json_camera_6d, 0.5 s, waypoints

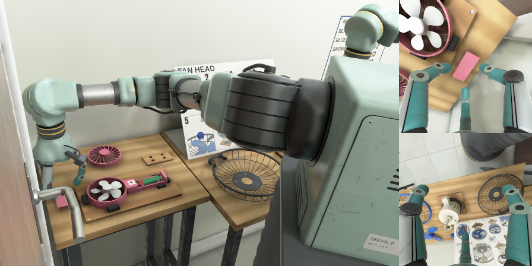R 361 -44 856, -10 86 50, -97 -20 14, 142, tips 0 -82 147, 71 41 147, -71 41 147. L -352 128 809, -10 86 51, -2 51 -86, 60, tips 0 38 147, 33 -19 147, -33 -19 147. Base. Camera 608, 10 -86 -50
{"right": {"position": [0.361, -0.044, 0.856], "rotation": [-0.216, 0.474, -0.854, -0.971, -0.198, 0.136], "gripper": 0.142, "thumb": [0.000, -0.082, 0.147], "index": [0.071, 0.041, 0.147], "middle": [-0.071, 0.041, 0.147]}, "left": {"position": [-0.352, 0.128, 0.809], "rotation": [0.995, 0.099, 0.032, -0.023, 0.508, -0.861], "gripper": 0.060, "thumb": [0.000, 0.038, 0.147], "index": [0.033, -0.019, 0.147], "middle": [-0.033, -0.019, 0.147]}, "base": [0.000, 0.000, 0.000]}

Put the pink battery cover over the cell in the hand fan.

{"right": {"position": [0.361, -0.044, 0.856], "rotation": [-0.216, 0.474, -0.853, -0.971, -0.198, 0.135], "gripper": 0.142, "thumb": [0.000, -0.082, 0.147], "index": [0.071, 0.041, 0.147], "middle": [-0.071, 0.041, 0.147]}, "left": {"position": [-0.363, 0.162, 0.824], "rotation": [0.994, 0.100, 0.043, -0.014, 0.503, -0.864], "gripper": 0.054, "thumb": [0.000, 0.035, 0.146], "index": [0.031, -0.017, 0.146], "middle": [-0.031, -0.017, 0.146]}, "base": [0.000, 0.000, 0.000]}
